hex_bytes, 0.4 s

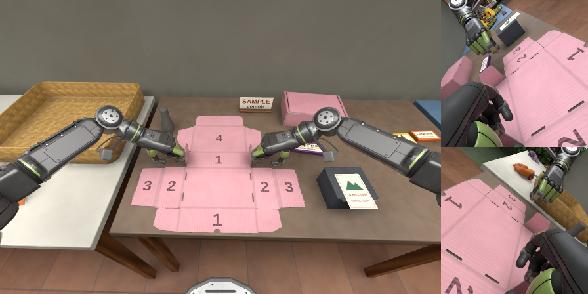R 144 518 379, -21 98 -1, -98 -21 1, 18, tips 17 23 107, 17 70 107, 6 43 74, -10 40 66, -22 39 60. L -158 518 384, 21 98 0, -98 21 2, 18, tips 17 -24 106, 17 -70 108, 6 -44 74, -10 -40 66, -21 -39 60. Base. Head 0 49. Camera 593, 0 75 66, 100 0 0

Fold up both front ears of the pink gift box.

BE66CE94C800800800CFD800800800800800800800800800800800800800800800BF492D955800800800CFF800800800800800800800800800800800800800800800800800800800800
